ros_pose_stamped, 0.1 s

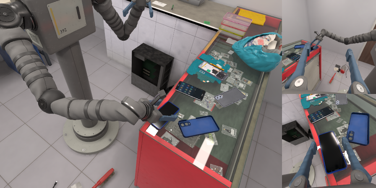R 702 -18 956, 22 76 -62, 96 -27 0, 89. L 330 249 1182, 48 -88 -7, -88 -47 -9, 124. Camera 860 -471 1585, -36 55 -75, 80 60 5
right_pose: {position: {x: 0.7024, y: -0.0182, z: 0.9556}, orientation: {x: -0.718, y: -0.542, z: -0.350, w: 0.263}}
right_gripper: {position: 0.0890}
left_pose: {position: {x: 0.3297, y: 0.2492, z: 1.1817}, orientation: {x: 0.612, y: -0.401, z: 0.602, w: 0.321}}
left_gripper: {position: 0.1240}

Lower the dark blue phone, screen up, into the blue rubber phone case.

right_pose: {position: {x: 0.7026, y: -0.0169, z: 0.9396}, orientation: {x: -0.718, y: -0.542, z: -0.351, w: 0.262}}
left_pose: {position: {x: 0.3297, y: 0.2491, z: 1.1817}, orientation: {x: 0.612, y: -0.401, z: 0.602, w: 0.321}}
